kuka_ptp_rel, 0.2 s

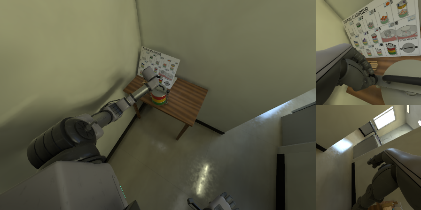R joints -29 13 132 160 54 -170, 363 -267 156, 25 -40 -88, 96 2 27, 96, tips 15 -12 123, 26 105 124, 5 106 125, -16 106 122, -40 102 103. L joints 13 35 86 2 -81 61, 497 588 211, 1 1 -100, -45 -89 -1, 6, tips 15 -35 124, 21 -55 124, 5 -55 124, -11 -40 66, -27 -37 60. Torso joints 587. Base. Head 55 60. Camera 198 55 883, 28 41 -87, 82 -57 0

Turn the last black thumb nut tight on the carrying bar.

R: PTP_REL {A1 0.03, A2 0.09, A3 0.01, A4 0.03, A5 0.05, A6 0.05}
L: PTP_REL {A1 -7.23, A2 9.10, A3 4.01, A4 18.50, A5 13.75, A6 -19.21}
L: GRIP(7.4)
L: SET_index({index_x -0.1, index_y -1.4, index_z 0.8})
L: SET_middle({middle_x 0.0, middle_y -1.3, middle_z 0.1})
